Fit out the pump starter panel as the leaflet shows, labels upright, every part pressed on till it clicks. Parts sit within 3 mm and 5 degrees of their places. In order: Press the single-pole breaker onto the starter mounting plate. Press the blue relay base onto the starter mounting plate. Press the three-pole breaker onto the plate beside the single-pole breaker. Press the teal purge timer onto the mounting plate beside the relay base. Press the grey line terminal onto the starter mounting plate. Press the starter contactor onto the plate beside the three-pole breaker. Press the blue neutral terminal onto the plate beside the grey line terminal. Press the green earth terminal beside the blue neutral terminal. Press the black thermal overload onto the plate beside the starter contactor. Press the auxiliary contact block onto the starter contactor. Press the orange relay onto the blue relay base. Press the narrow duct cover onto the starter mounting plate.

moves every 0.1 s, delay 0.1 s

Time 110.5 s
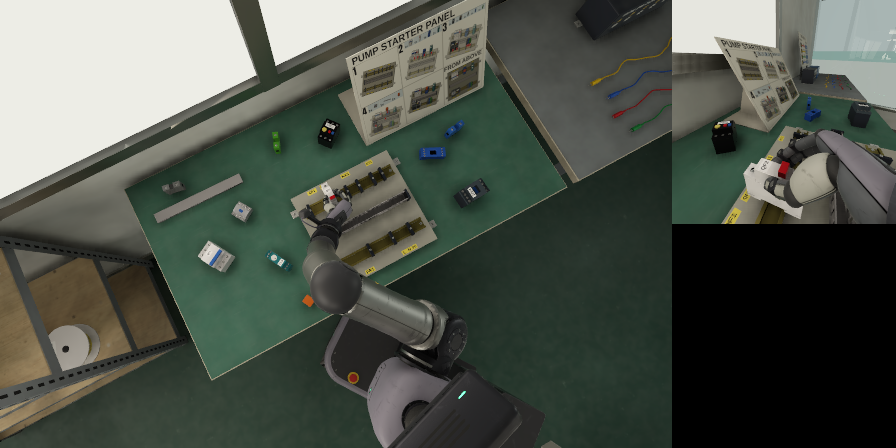C581 R495775313467570564590502544012t512526604i520550606m505551605r492536547e498677248

R500501498
R500504498500501501500
R500508498
R500511499
R500512499
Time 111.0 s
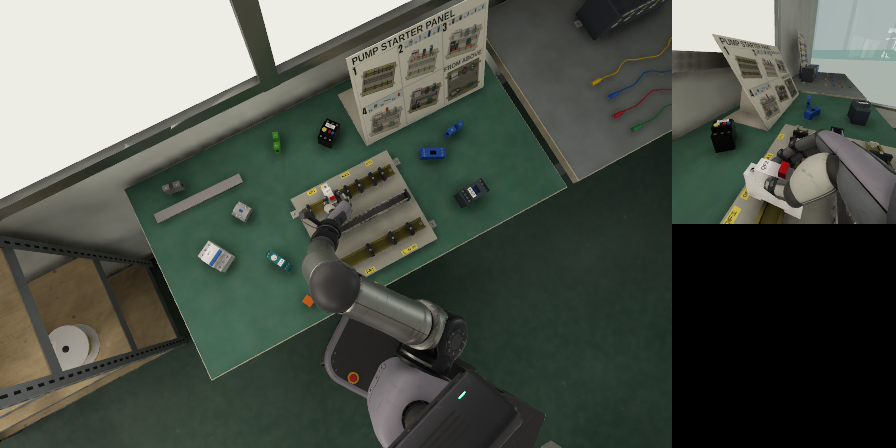C581 R495776312467569564590502544012t512526604i520550606m505551605r492536547e497678249

R501511499
R501507499
hold
R500501499
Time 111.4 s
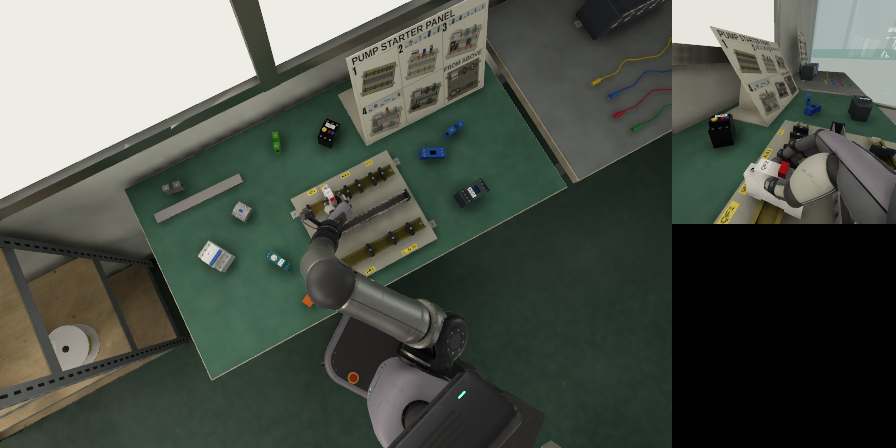C581 R495780313467569564590502543012t512526604i520550606m505551605r492536547e496681250

hold
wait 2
R500501499t504529487i497483493m500486493r500501500
R500503499t505534483i497481491m499484491
R499505500t505535482i497480491m498483491
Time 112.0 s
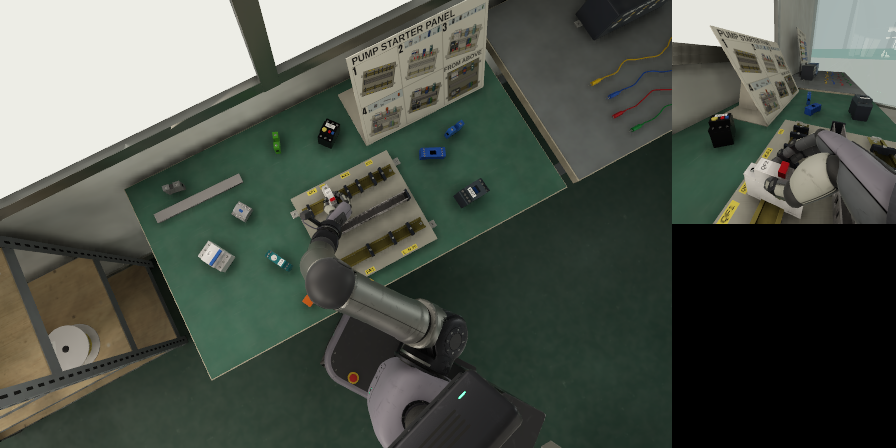C581 R495780313467569564590502544012t512526604i519550605m506551605r492536547e495681250

R499508500
R499510500
R499511501
R499512501
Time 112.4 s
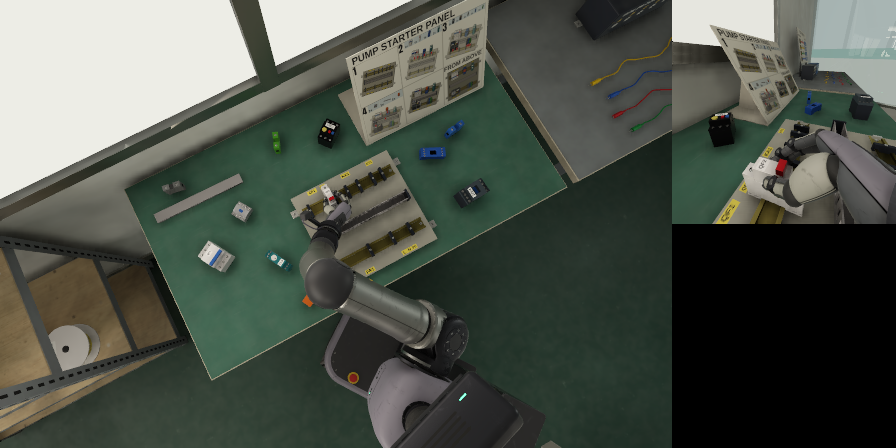C581 R495781313467569565590502544011t515525604i523549605m509550604r492536547e495683251

R498512502t502536481i493482492
hold
R497510503
R498505502
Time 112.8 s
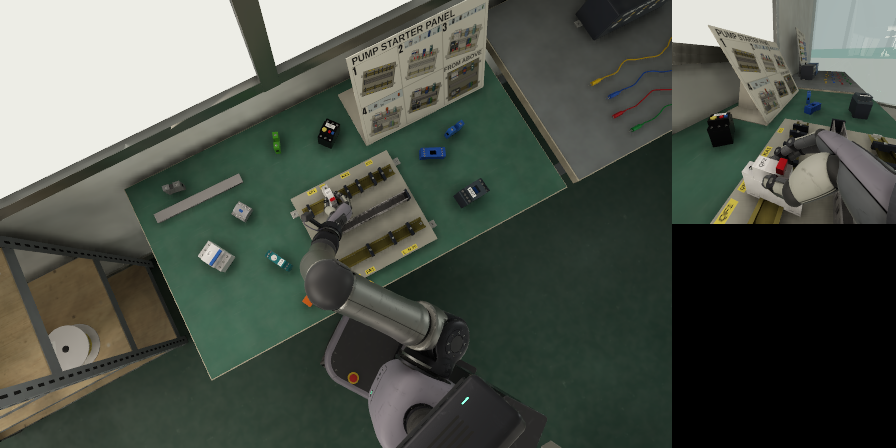C581 R496782312467568565590502543011t516526604i524549605m509550604r492536547e494684251

R498499501
R499495500
R499492500
hold
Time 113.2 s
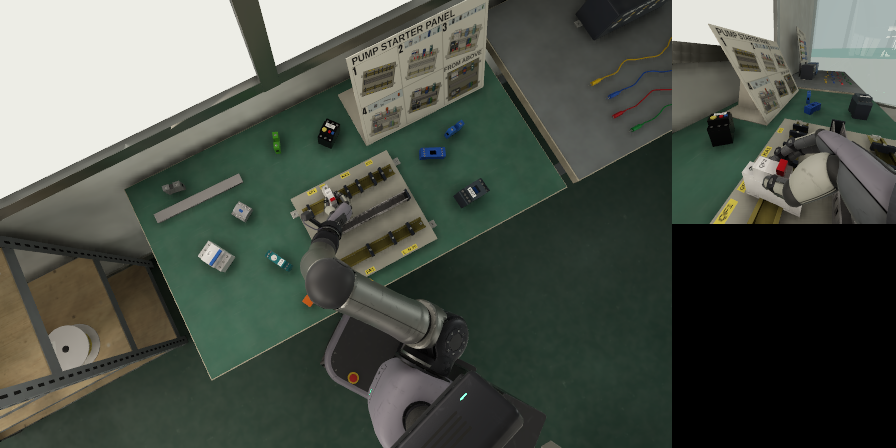C581 R496781312467569564590503543011t515526604i524549605m509550605r492536547e495682251

R499493499
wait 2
R499494499501499500500
Rt505536481
hold
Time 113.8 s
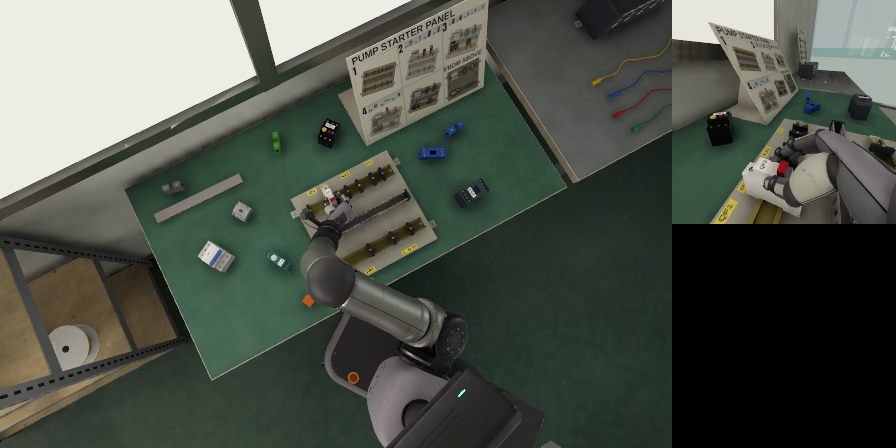C581 R496781312467570563590503543011t514526604i524549606m509550605r492536547e496681250

hold
R499496499t503528487i494486494m496486493
R499498500t501510497i498495498m498495498
Rt500499500i501501500m501501500
Rt500498500i502502500m501502500
Rt500497500i501503500m501503500
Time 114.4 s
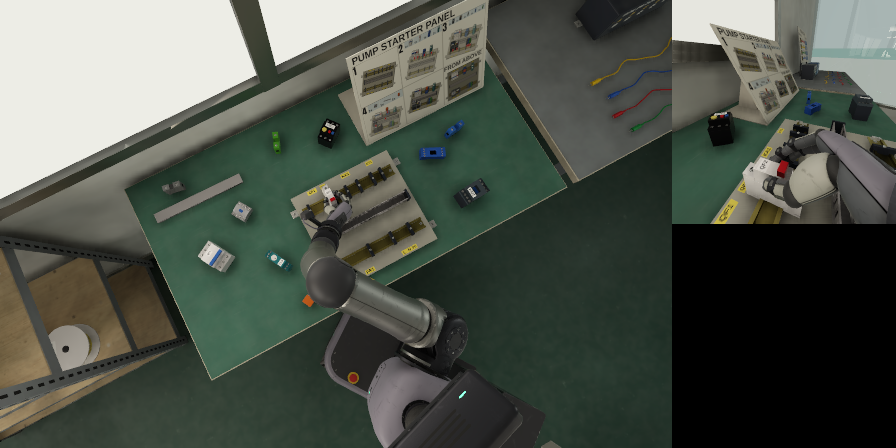C581 R496780312467570564590503544015t514524605i523551606m508552605r492536547e496681250

R499497499t501496500i501503500m501504500
R500489499t500490500i499512500m499511500r500499504e503492494
R503478499t499484500i499518500m499518500r500497505
R513470504500502500500t499478500i498523500m499523500r500498506
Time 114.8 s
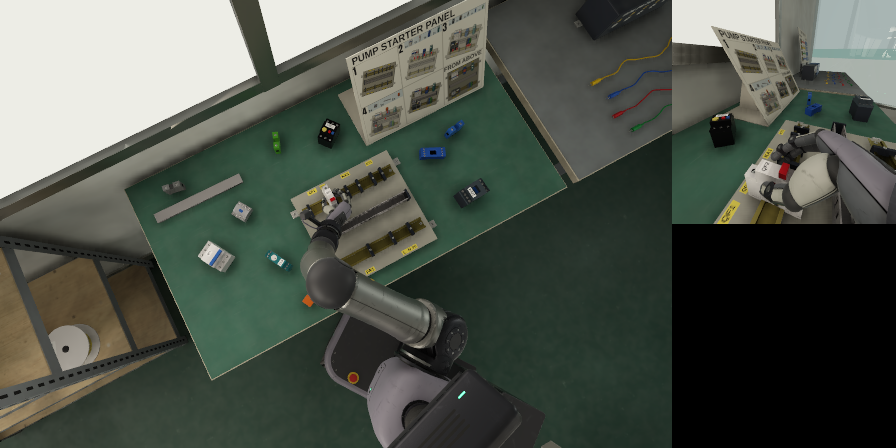C581 R495779313467570564590503544031t514517605i524560606m509561606r492536549e496681250

R525468510500504499500t499476499i498522500m498525500r500499504
R541475518500507499500t500482498i497515499m497518499r500500503
R552485523500509499500i498510498r500500502
R559494526500510500500
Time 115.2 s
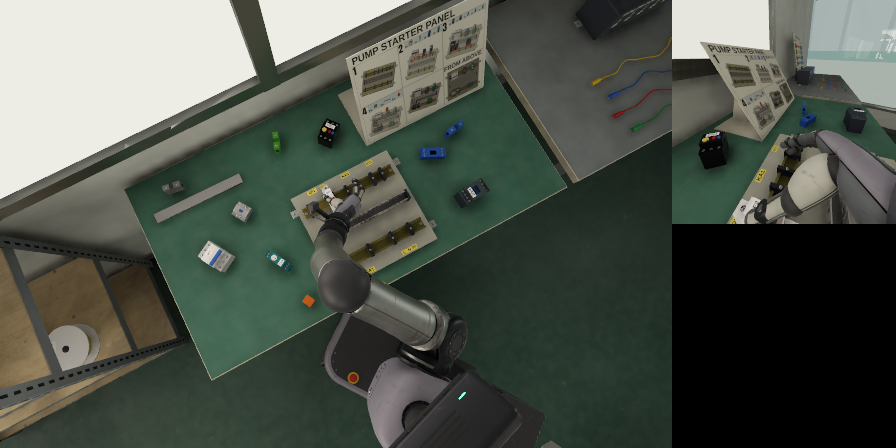C581 R504770316470570565592502540081t513491604i521585605m506588605r492534554e501673249

R561500528500510500500t500499500i499503499
R562504528500510499500
R563506528500510499500
R563508528500511499500
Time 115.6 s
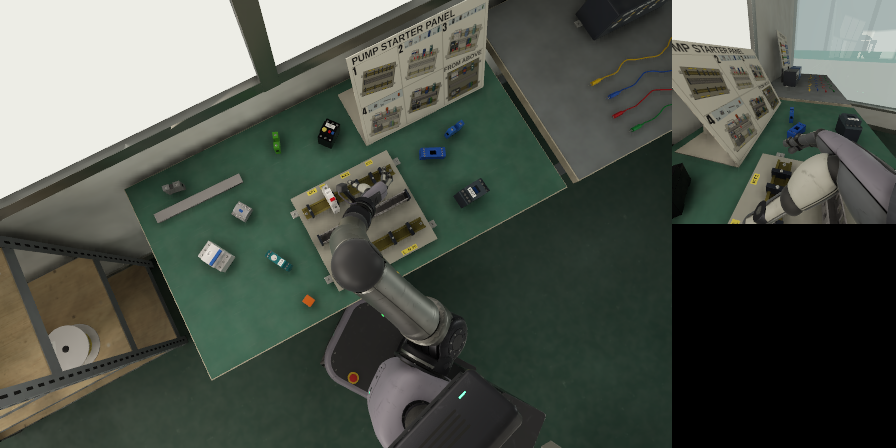C581 R523770326477570568595502530081t513489603i520589604m505590605r492534555e507673257

R563510527500511499500
R562512527500510499500
R562513527500510499500
R561515527500510499500
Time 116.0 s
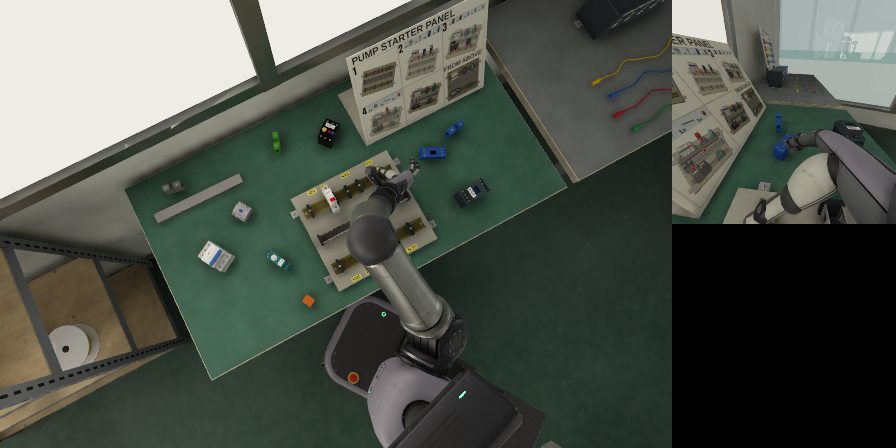C581 R543774335486570570598501519081t513490603i520589604m505590605r492534555e514676269

R558516526500510499500
R553517524500509499500
R547517521500508499500
R539517517500506500500
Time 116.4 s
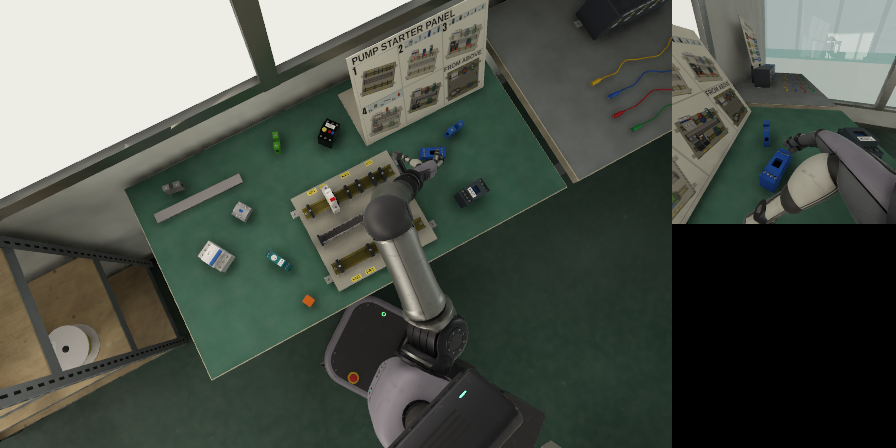C581 R561779344494571570600501508081t513490603i520589604m505590605r492534555e522683279

R531517513500505500500
R521515508
R513512505
R507508502
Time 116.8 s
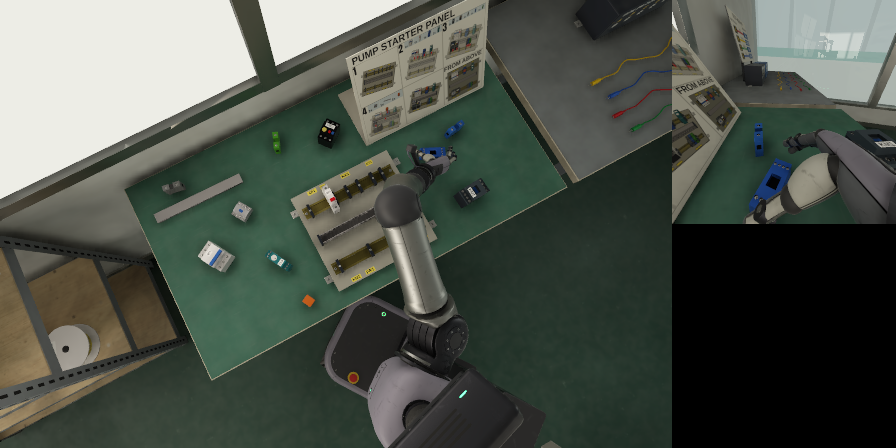C581 R571785348497571570600501503081t513490603i520589604m505590605r492534555e528690285

R503505500
hold
R500501500
hold
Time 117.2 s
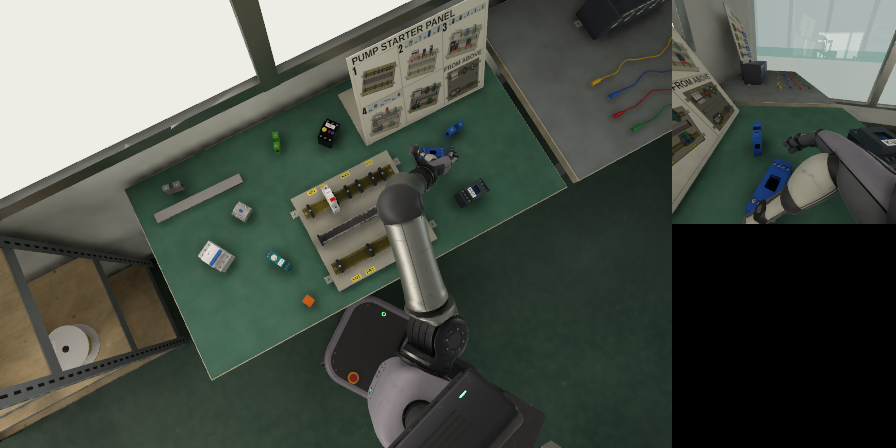C581 R572787348498571570600500503081t513490603i520589604m505590605r492534555e529692287

hold
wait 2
R500508499500501500500
R500516499
R500520500
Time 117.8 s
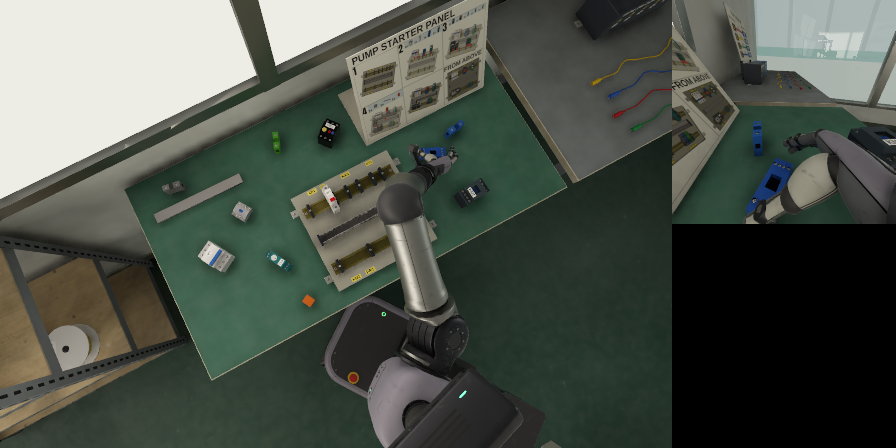C581 R572787349498571571600501503081t513490603i520589604m505590605r492534555e529693287

R500518500501501499500
R500511500
R500506499
R500501499500500500500
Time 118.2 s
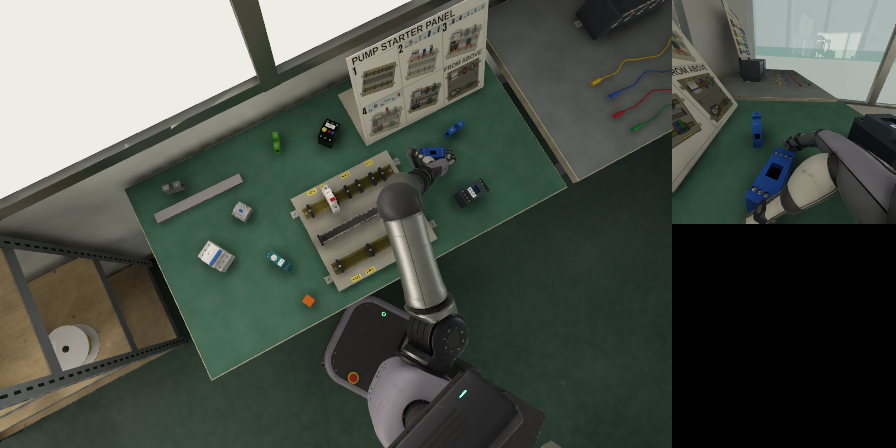C581 R572793349499571571600500502081t513490603i520589604m505590605r492534555e530698289

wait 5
R499500499
hold
hold
hold
Rt500504501i500493501m500495500
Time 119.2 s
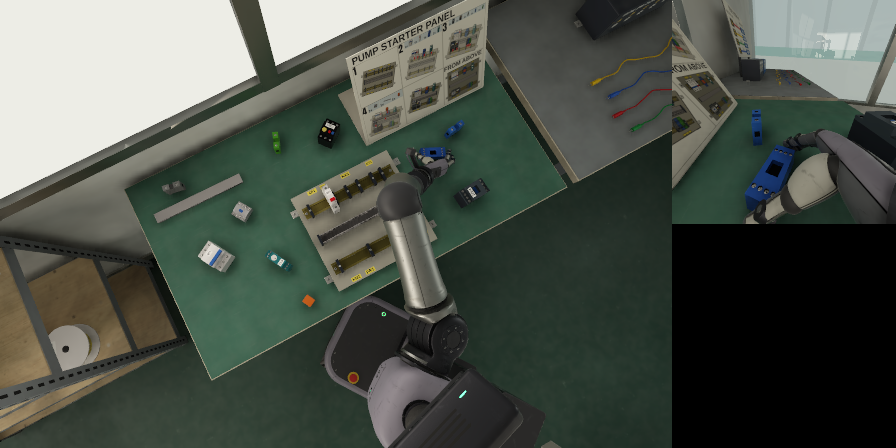C581 R572794349499571571600500502081t513490603i520589604m505590605r492534555e530699289

Rm500494500
Ri500493501m500494501
Rt500506500i500495500m500494500
Rt500506500i500495500m500495500
Rt500501500i500501500m500495500
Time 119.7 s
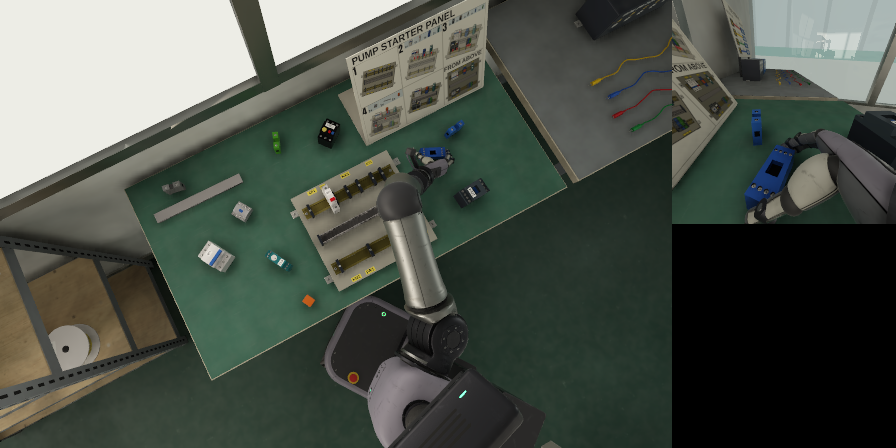C581 R572794349499571571600500502074t513495604i520581605m505582605r492534555e530699289

Rt500504501i500498500m500498500
Rt500514502i500493501m500495500r500500499
Rt501523501i500489501m500491500r500500497
Rt501525501i499488501m500489500
R499497499m500488499r500500498
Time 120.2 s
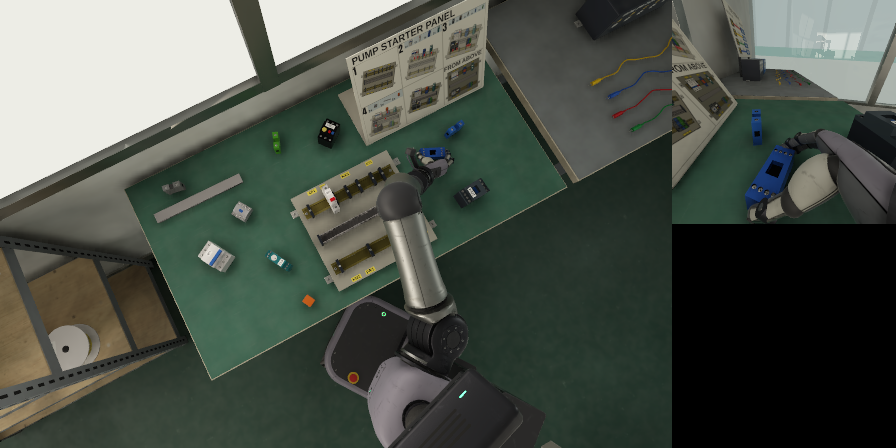C581 R572794349499571571600500502069t513498605i520580605m505580605r492534554e530699289

R497489498500497500500t501523500i499487501r500500498
R493479496500493500500r500500498
R484473491500482500500r500500498
R474472486500472500500
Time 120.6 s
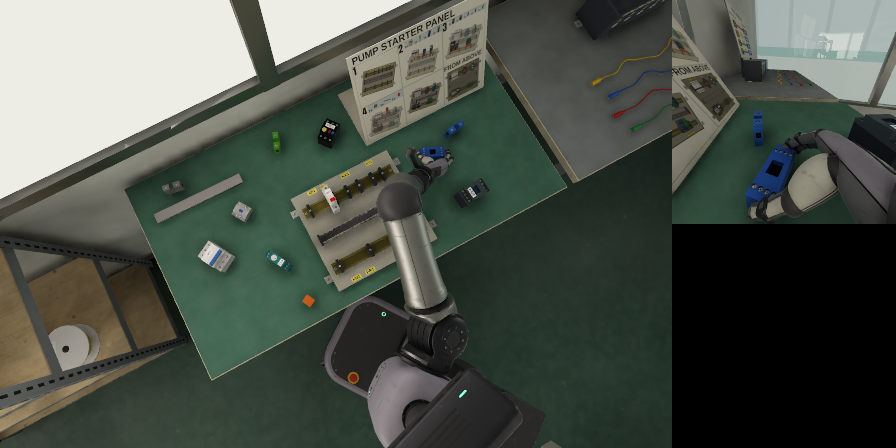C581 R571792349497571571600500504069t513499605i520580605m505580605r492534551e530696289

R466476483500464500500r500500498
R461481481500460501500
R459486480500458501500
R458489480500457501500r500501499
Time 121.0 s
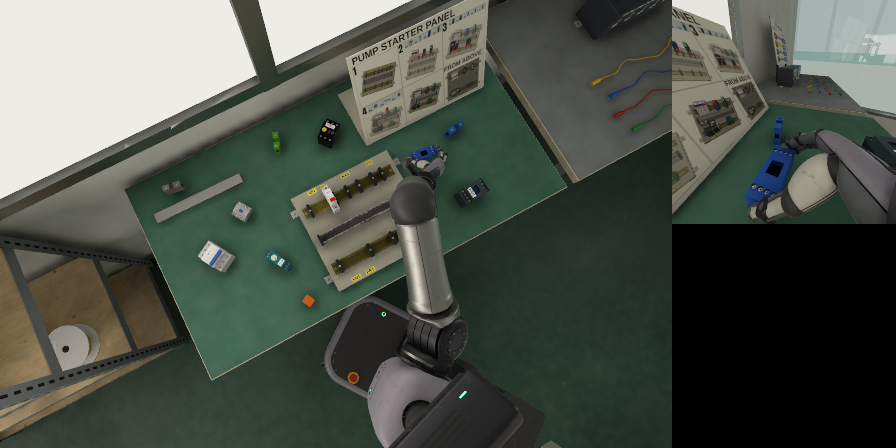C581 R562784344475571565593499537069t513499605i520580605m505580605r492534549e536685286

R458491481501456501500e520489497
R457492481500456501500e517493498
R457493482500457501500
R457494482500457500500r500501499
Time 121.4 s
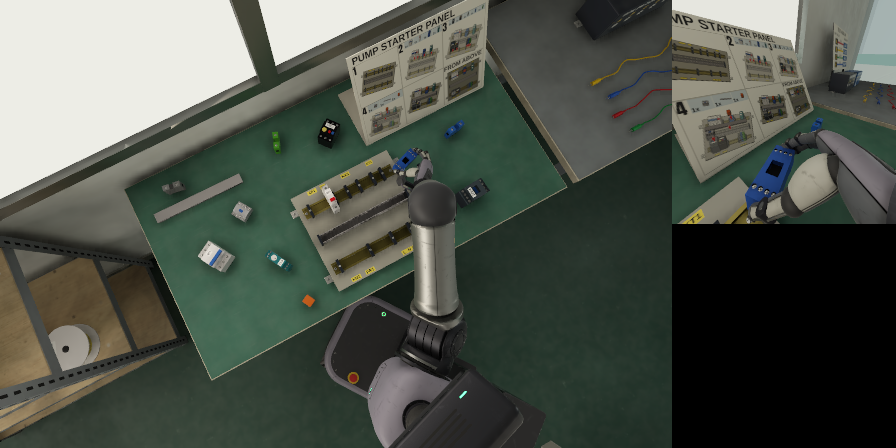C581 R548781338447571547566500575069t513499605i520580605m505580605r492535548e542681284

R458495482500457500500
R458496483500457500500
R458498483500457500500
R457499483500457500500
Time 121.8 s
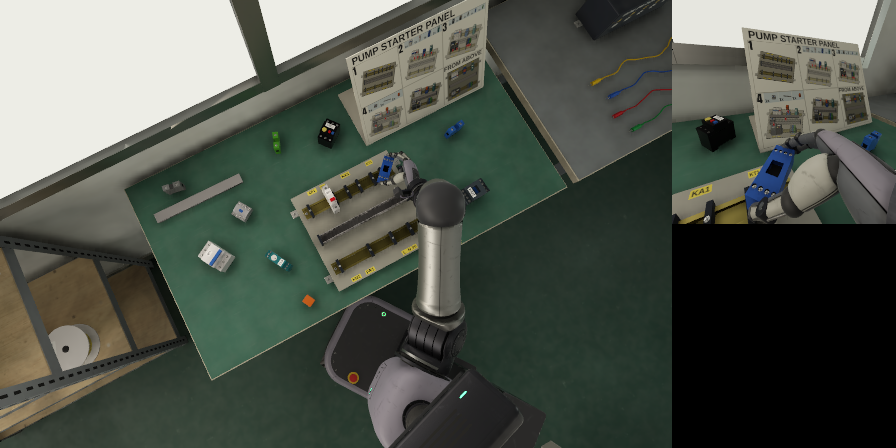C581 R534779332431571518525500597069t513499605i520580605m505580605r492536547e546680284

R458501484500459500500
R461502485501461500500
R466504487501466500500
R472506489500472500500
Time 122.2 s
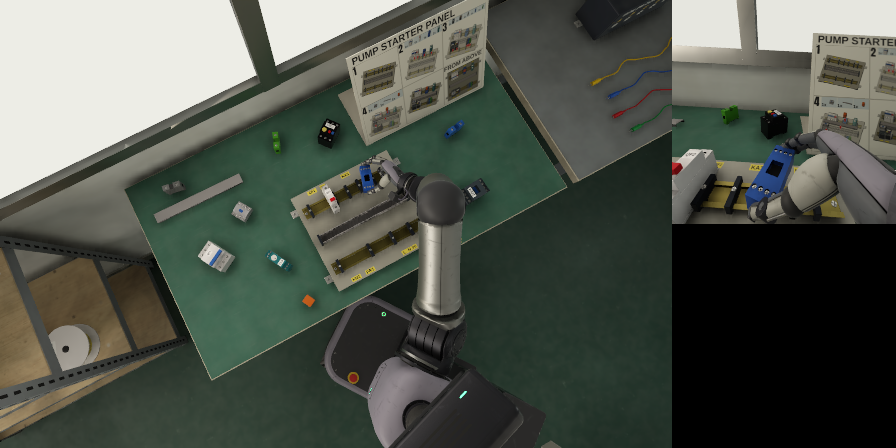C581 R520779326430570486480500598069t513499605i520580605m505580605r492536547e546682285

R481507492500481500500
R489508495500489500500
R494506497
R498505498
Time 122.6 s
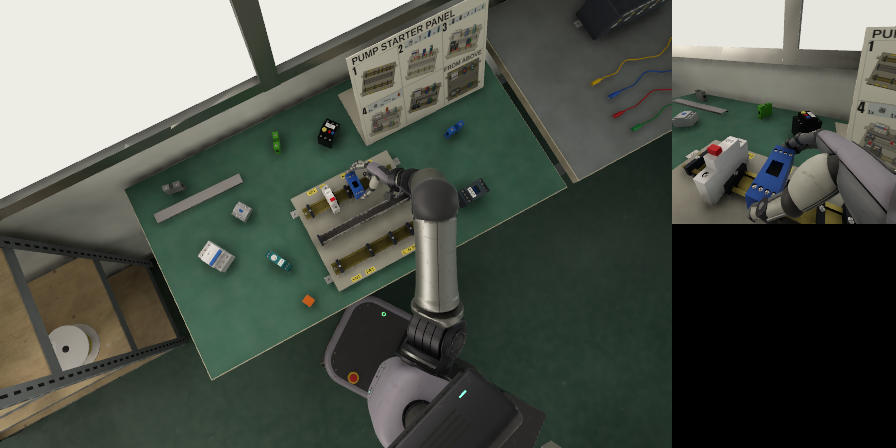C581 R513782323436570469456500590069t513499605i520580605m505580605r492536547e544685287

R498503499
hold
hold
R500500499
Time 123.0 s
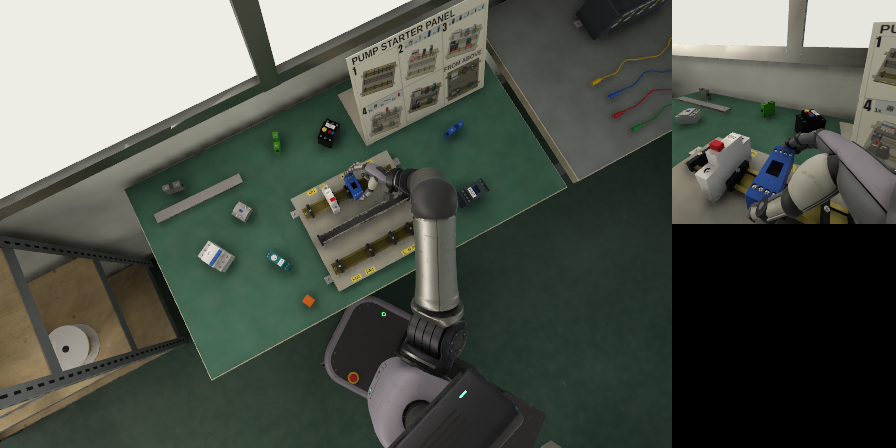C581 R512783322437570468455500589069t513499605i520580605m505580605r492536547e544687288

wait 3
R500502499
R501505500
R501510500
R500514500
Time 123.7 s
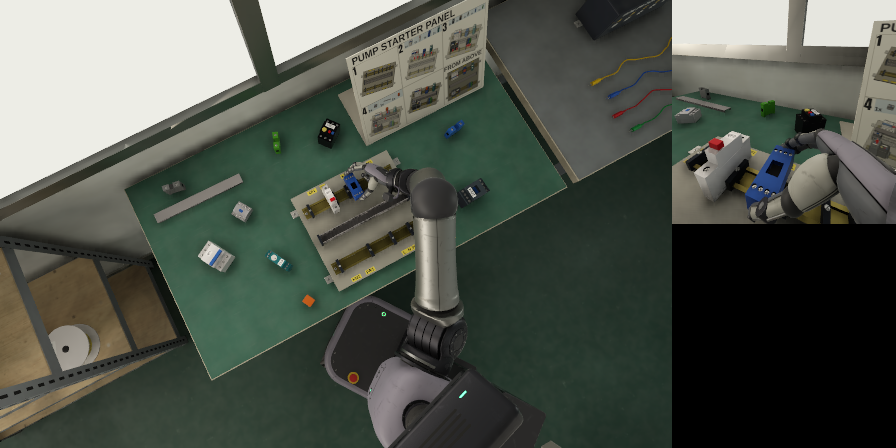C581 R512784322436570468455500589069t513499605i520580605m505580605r492536547e544687288

R500515499
R500513499500501499500
R500509499
hold
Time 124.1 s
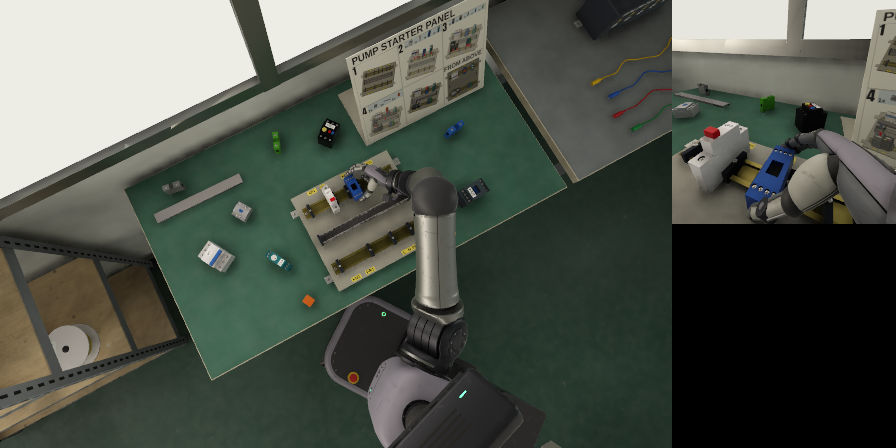C581 R513789323437570468455500589069t513499605i520580605m505580605r492536547e546691290

hold
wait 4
R500500498
hold
hold
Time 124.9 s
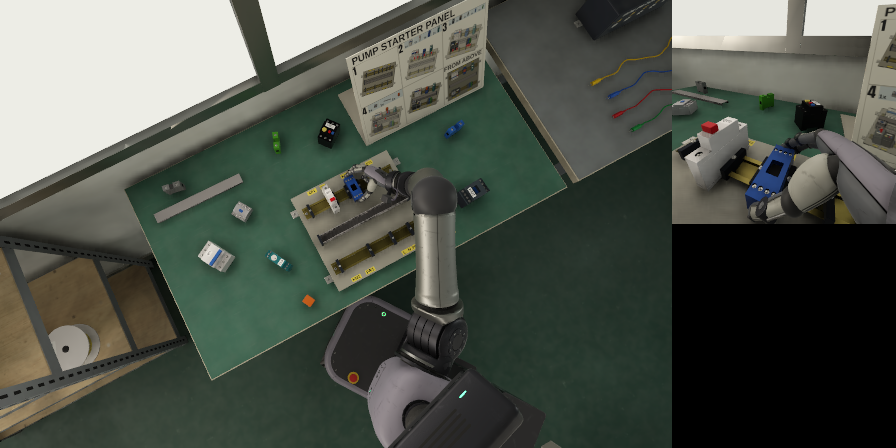C581 R513790323437571469456500590069t513499605i520580605m506580605r492536547e546692290

hold
R500502498t502533497i499481500m499482498
R500504498t502539496i499478500m499479498
R499506498t502539495
R499508498i498477500
R498511498t501539495m499478498
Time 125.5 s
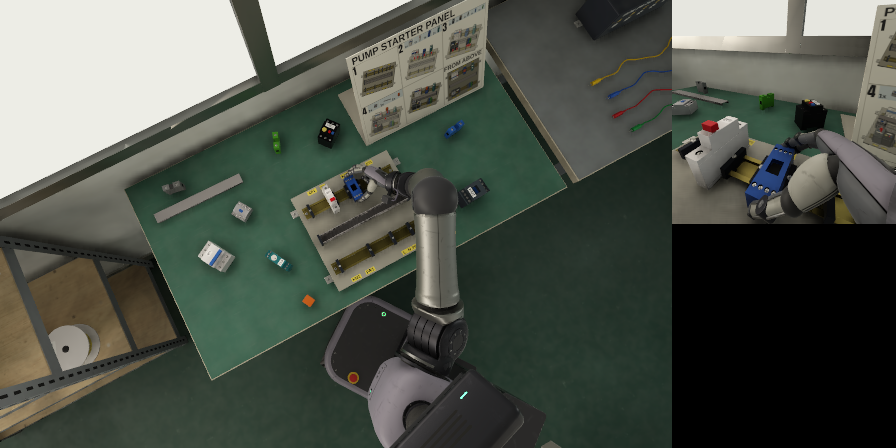C581 R513790323436571469456500590068t514500605i521580605m506580605r492536547e546693291

R497513498
R497514497t500540494i498478499m499479497
R497514497
hold
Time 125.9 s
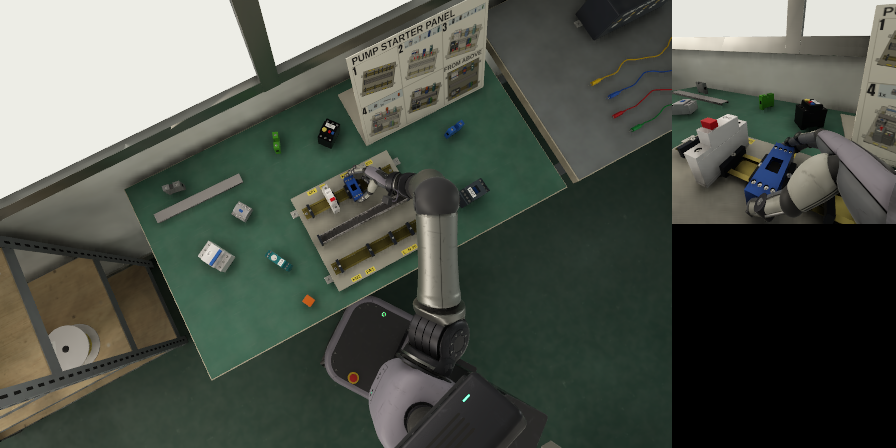C581 R513791323436570469456499590068t517500605i522581605m507581605r492536547e547694291

R496512497
R497506498
R498500498
R499496499
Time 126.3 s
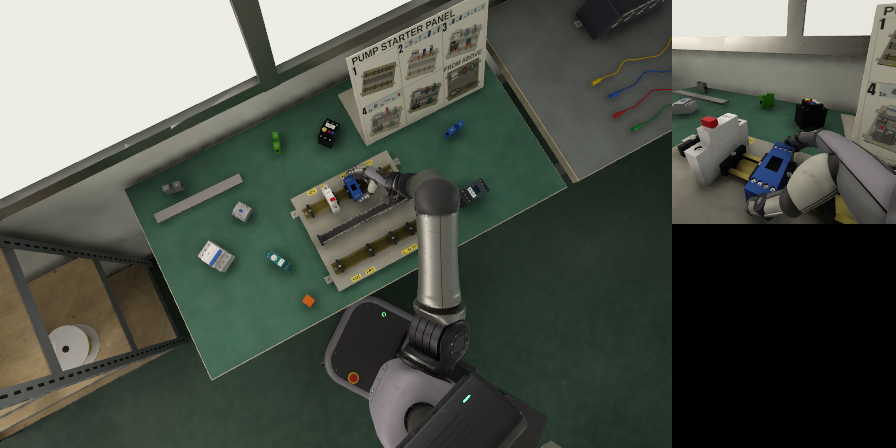C581 R513791323436570469455499589068t517501605i522581605m508581604r492536547e547694291

R500493499499500499500
R500494499
hold
hold
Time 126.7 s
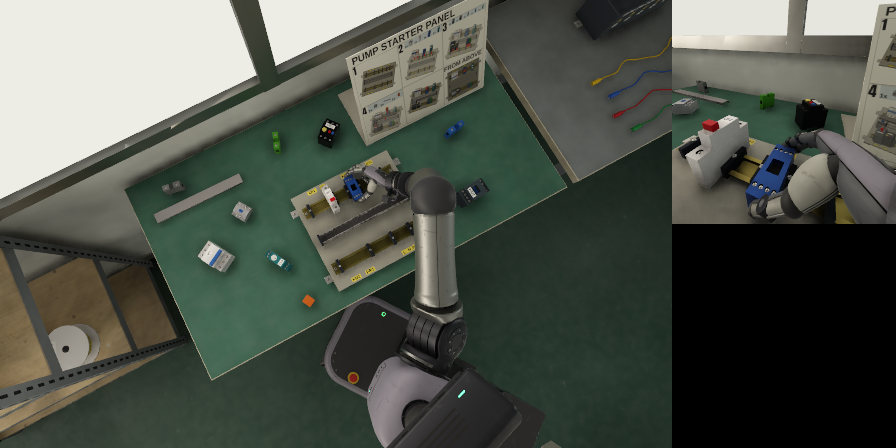C581 R513790323437571469455500590068t514500605i520581605m506581604r492536547e546692290

Rt504540494i499478500m500479498
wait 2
R501496499e506498500
Re518498500
Re530497499
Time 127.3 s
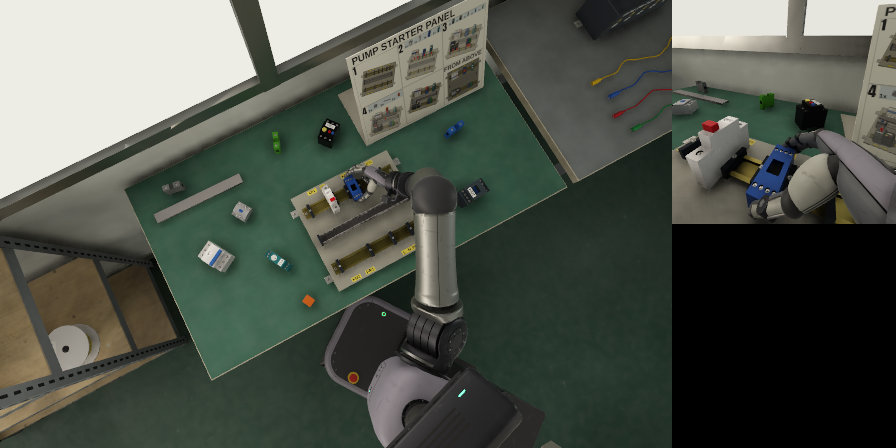C581 R513790323437571469456500590068t513500605i520581605m505581605r492536547e546692290

Re536499499
Re537501498
Rt506540494i498478500e536502497
R501497499t503523500i499488501m500488500e530504497
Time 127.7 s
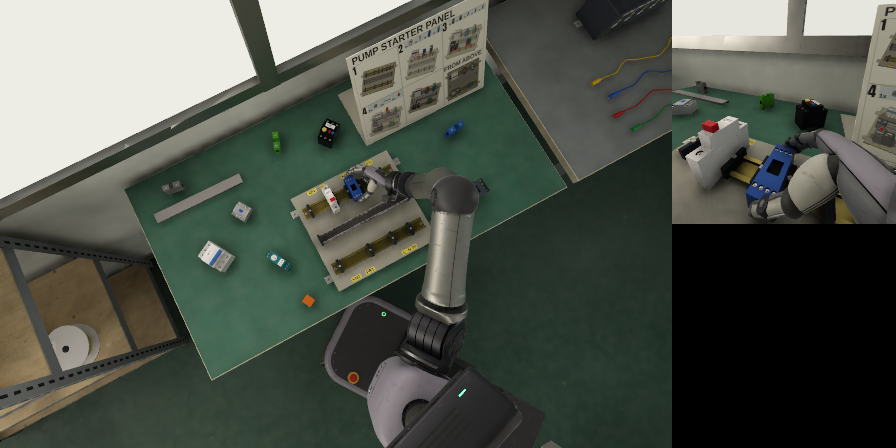C581 R513790323437571469456500590068t513500605i520581605m505581605r492536547e556692290

R500499499t500502500i500499500m500499500e517504499
R500500499t500499500i500501500m500501500e504503500
Rt500498500i500503500m500502500e495501501
Rt500497500i500503500m500503500
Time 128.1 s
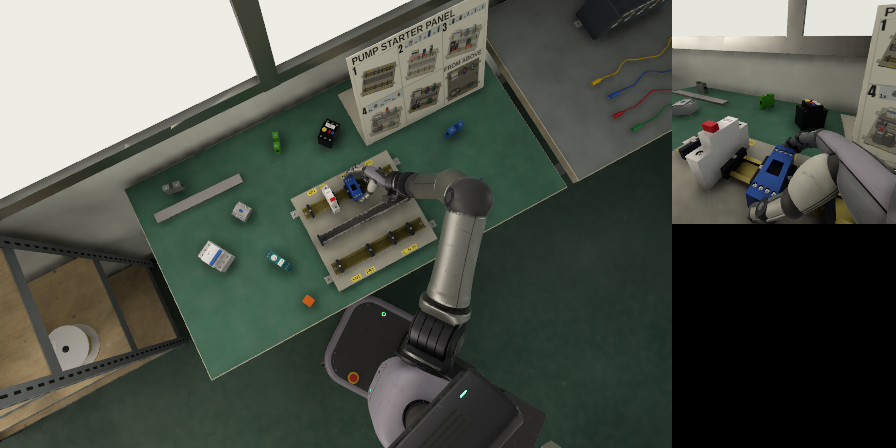C581 R513790323437571469456500590072t513498604i520582605m505582605r492536547e563693290

Rt500494499i500506499m500507500r500499502
R500494499t500493499i500506499r500499504
R500483499i500504500r500499504
R500468499r500499505e482472490
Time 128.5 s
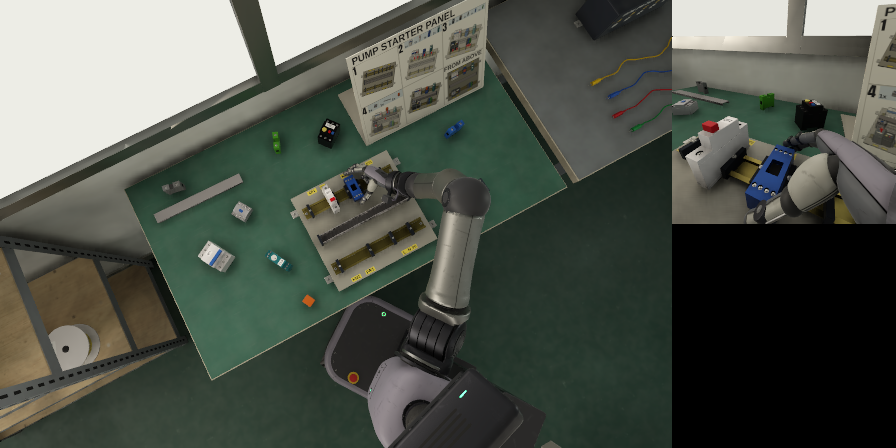C581 R513790323437571468455500590081t513491604i520590604m505589605r492535550e562693290

R499454498r500499504e472460484
R491449497501499499500r500499503
R474454495502497496500r500500502
R457466491503495493500
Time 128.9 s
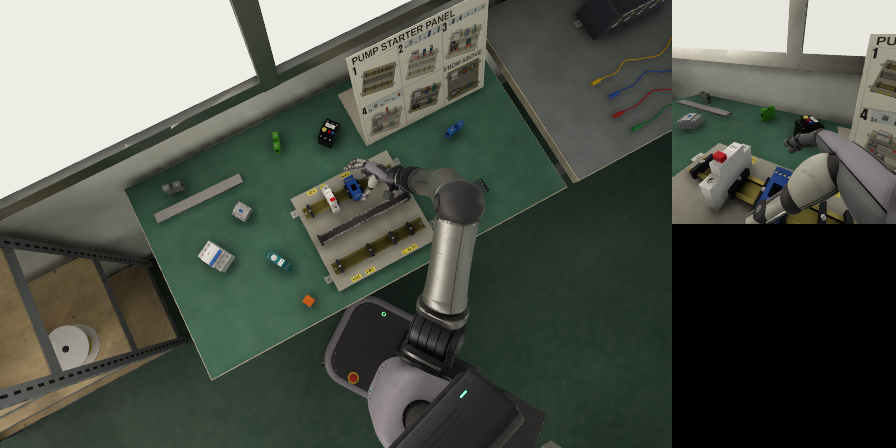C581 R512776322437571469455500589081t513490603i520590604m505590605r492533554e555682285

R442478488505493491500
R434487484506492490500
R430492482507491489500
R429495479507491489500
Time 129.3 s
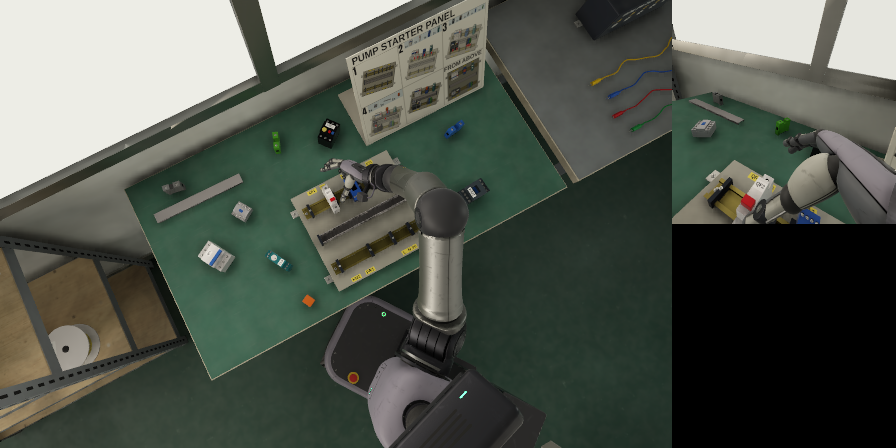C581 R494769319447578468449500586081t513490603i520590604m505590605r492534555e544673279

R430497477508490488500
R430498475508490489500
R431498473508490489500
R432499470509491489500
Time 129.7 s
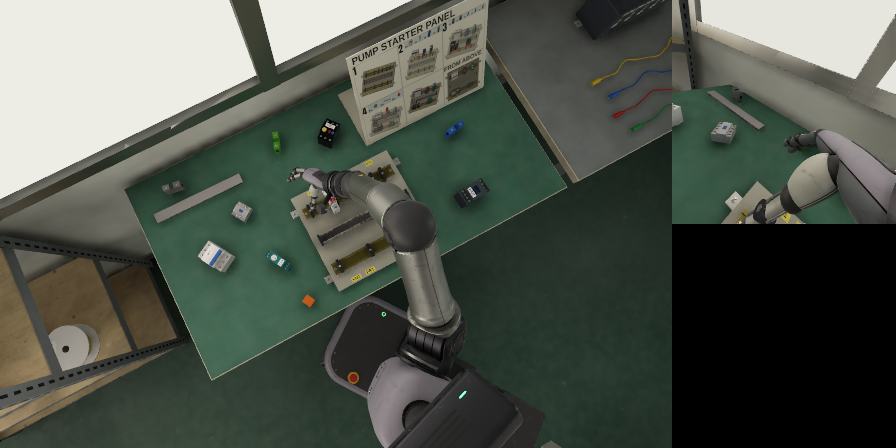C581 R473769312461587470440500580081t513490603i520590604m505590605r492534555e529671273

R433499468509491489500
R434500466510490490500
R435501464510490490500
R437503461510490490500
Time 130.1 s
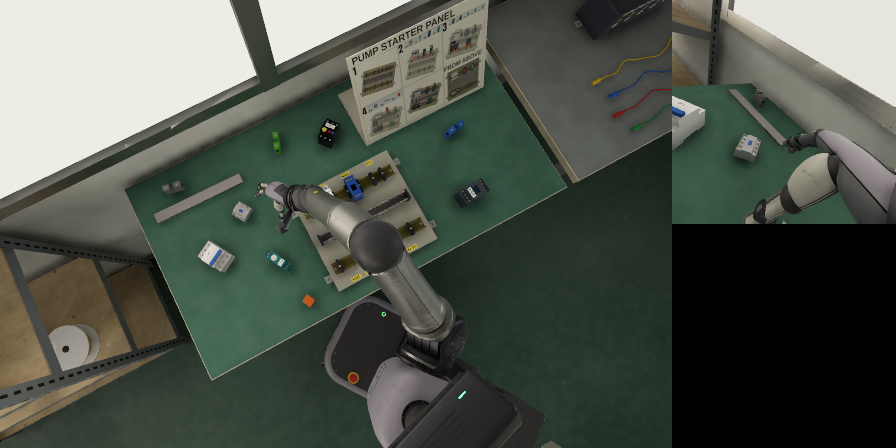C581 R452769303475594476432500573081t513490603i520590604m505590605r492534555e515671265

R440503460511490491500e492519512
R443502461511491491500e495523518
R445500462511491492500e487525511
R448501460511491492500e475524495
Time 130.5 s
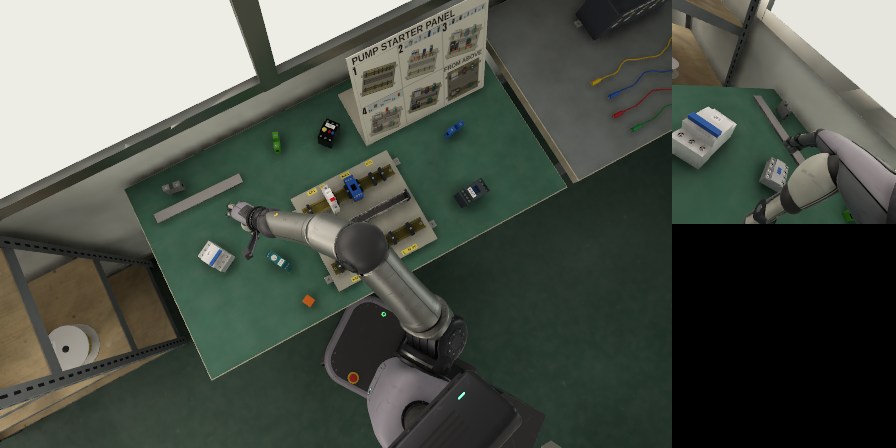C581 R433771291487598485424500565081t513490603i520590604m505590605r492534555e510677265

R452504458510491493500
R458506460509492494500
R466507466508493495500
R474507472506495496500
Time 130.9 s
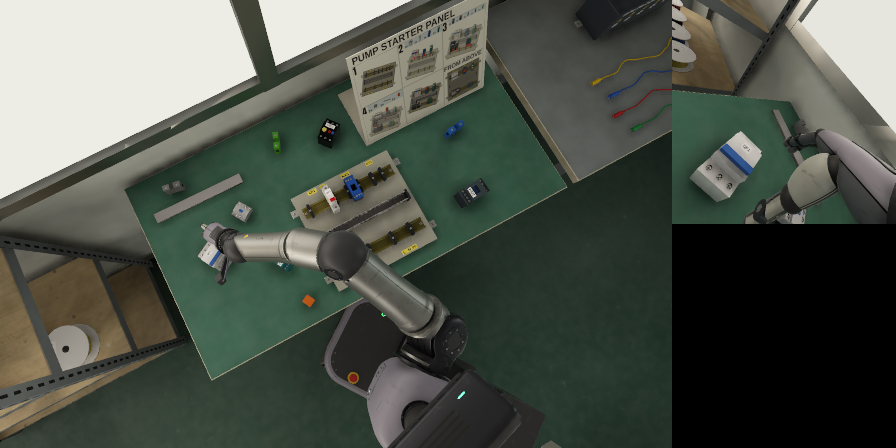C581 R418773279496600495418500558081t513490603i520590604m505590605r492534555e501684263

R482507480505496497500
R488506486
R494505492
R497503495
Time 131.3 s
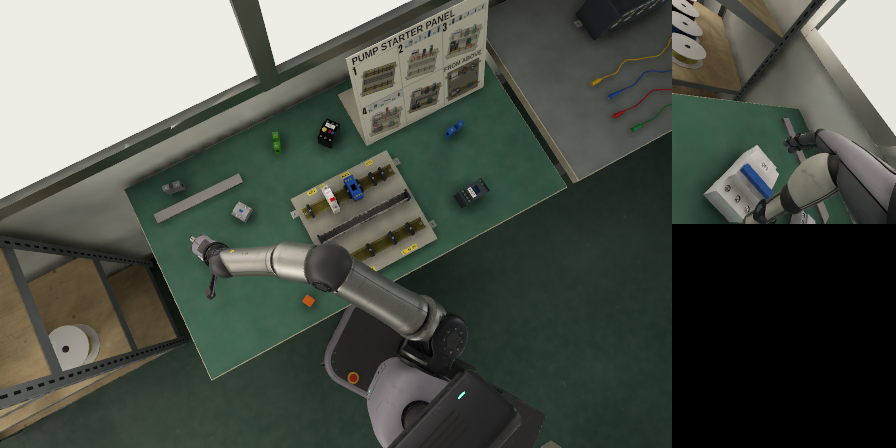C581 R412775273500600499416500554081t513490603i520590604m505590605r492534555e495689258

hold
hold
R500499499
R500499499
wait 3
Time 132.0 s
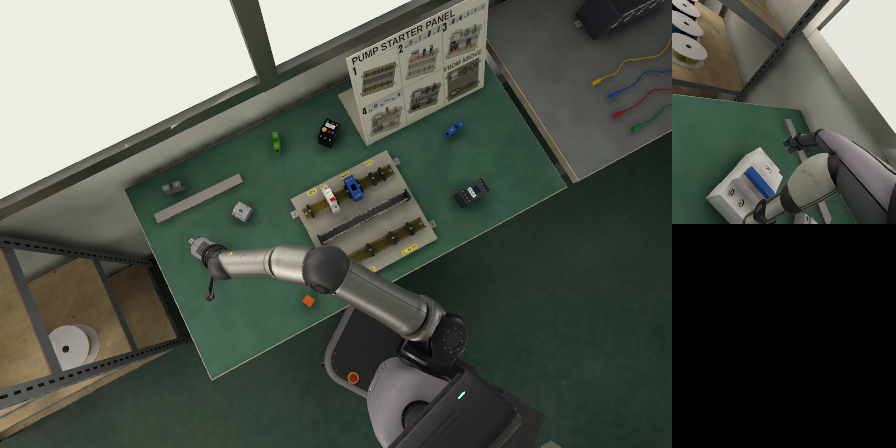C581 R412776273500600500416500554081t513490603i520590604m505590605r492534555e494690257

hold
hold
R501498499
hold
hold
R501499499
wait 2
R501508499t499505501i500492501m500493500
R501516499t499510501m500489500
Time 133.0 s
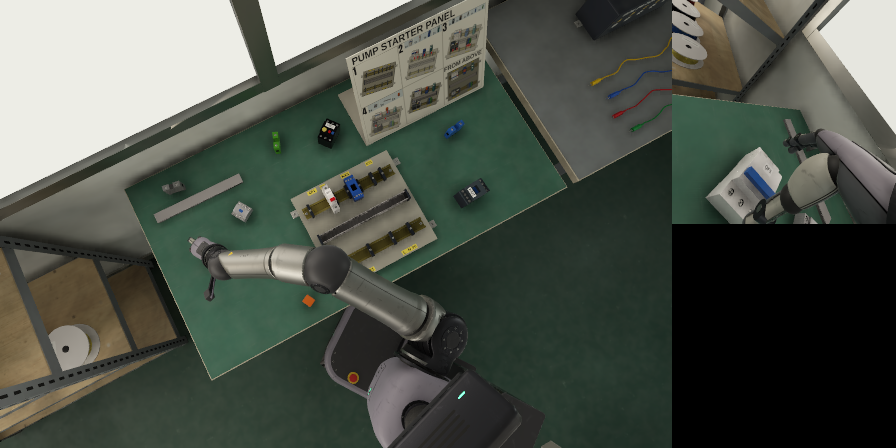C581 R412776273500600500416500554081t513490603i520589604m505589605r492534555e494690257

R501521499t500508501i500493501m500494501
R500519498501501500500t500505500i500496500m500495500
Rt500508501i500494501m500495500
R501506499t500501500i500498500m500498500
